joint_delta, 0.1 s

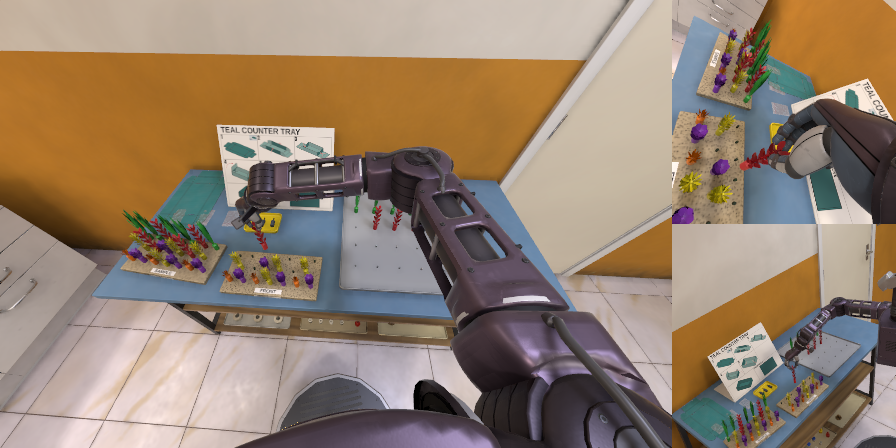R joints 87 13 -97 89 60 -54 47, 531 113 205, 0 0 -100, 77 64 0, 11, tips 13 27 104, 20 50 105, 5 50 105, -8 34 48, -18 34 43. Torso joints 731. Base. Head -12 50. Camera 127 -16 648, 63 -13 -77, -20 -98 0

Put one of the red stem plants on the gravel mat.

R485436499466472488536489t500511497i499494498m500495497r500501499l500501499 T498
